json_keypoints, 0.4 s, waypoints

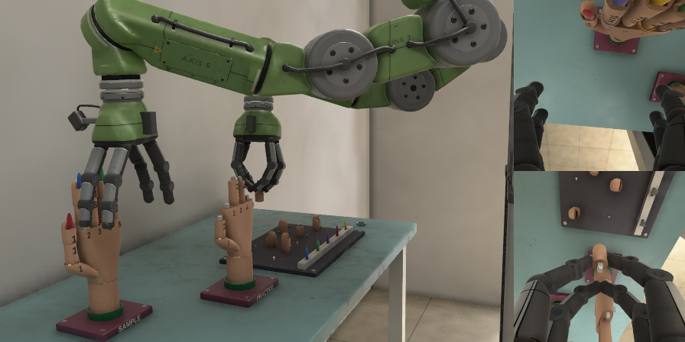R 394 22 974, -1 20 -98, -100 -8 0, 12, tips 18 -13 146, 18 15 146, -18 6 146, -18 -4 146. L 437 381 1011, 0 0 -100, 0 -100 0, 126, tips 18 74 147, 18 -74 147, -18 -74 147, -18 74 147. Base. Camera -38 1029 1185, 39 -91 -16, -92 -39 -3
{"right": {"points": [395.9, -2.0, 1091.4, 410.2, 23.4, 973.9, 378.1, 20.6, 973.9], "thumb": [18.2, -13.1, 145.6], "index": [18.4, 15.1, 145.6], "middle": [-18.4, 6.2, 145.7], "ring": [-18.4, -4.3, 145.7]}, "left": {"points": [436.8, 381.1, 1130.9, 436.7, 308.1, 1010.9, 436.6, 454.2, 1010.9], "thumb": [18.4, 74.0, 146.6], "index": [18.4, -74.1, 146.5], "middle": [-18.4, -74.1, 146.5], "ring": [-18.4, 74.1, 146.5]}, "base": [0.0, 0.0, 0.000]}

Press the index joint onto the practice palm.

{"right": {"points": [414.4, 147.1, 1158.9, 422.5, 172.7, 1041.6, 402.6, 171.0, 1041.5], "thumb": [18.2, -2.0, 140.8], "index": [18.4, -2.6, 138.4], "middle": [-18.4, -11.7, 136.7], "ring": [-18.4, 14.1, 135.8]}, "left": {"points": [436.9, 381.7, 1130.6, 436.8, 308.7, 1010.6, 436.8, 454.8, 1010.7]}}
